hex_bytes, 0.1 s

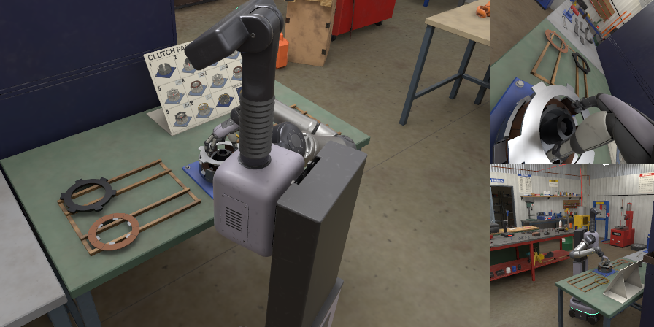R -49 838 1113, 0 100 0, -99 0 -17, 77, tips 12 -2 106, 19 88 105, 6 87 105, -8 34 56. Base. Camera 928, 1 62 78, 100 -2 0

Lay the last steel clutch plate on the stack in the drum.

800800800800800800000800800800800800800800800800800800800800800800
